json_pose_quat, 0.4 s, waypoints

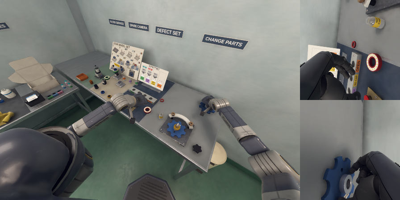R 730 -251 902, 34 -45 -83, 79 61 0, 36, tips 15 12 124, 15 82 125, 6 44 74, -10 40 66, -22 39 60. L 512 237 989, 42 38 -82, -67 74 0, 35, tips 15 -22 125, 24 -72 125, 7 -72 125, -10 -40 66, -21 -39 60. Base. Camera 110 25 1511, 65 21 -73, 31 -95 0
{"right": {"position": [0.730, -0.251, 0.902], "rotation": [0.264, 0.422, 0.857, -0.129], "gripper": 0.036, "thumb": [0.015, 0.012, 0.124], "index": [0.015, 0.082, 0.125], "middle": [0.006, 0.044, 0.074], "ring": [-0.010, 0.040, 0.066], "little": [-0.022, 0.039, 0.060]}, "left": {"position": [0.512, 0.237, 0.989], "rotation": [0.277, -0.345, 0.891, 0.105], "gripper": 0.035, "thumb": [0.015, -0.022, 0.125], "index": [0.024, -0.072, 0.125], "middle": [0.007, -0.072, 0.125], "ring": [-0.010, -0.040, 0.066], "little": [-0.021, -0.039, 0.060]}, "base": [0.000, 0.000, 0.000]}

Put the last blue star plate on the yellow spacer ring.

{"right": {"position": [0.730, -0.250, 0.902], "gripper": 0.026, "thumb": [0.015, 0.018, 0.124], "index": [0.015, 0.073, 0.125], "middle": [0.007, 0.044, 0.074], "little": [-0.021, 0.039, 0.060]}, "left": {"position": [0.513, 0.236, 0.990], "ring": [-0.010, -0.039, 0.065]}}
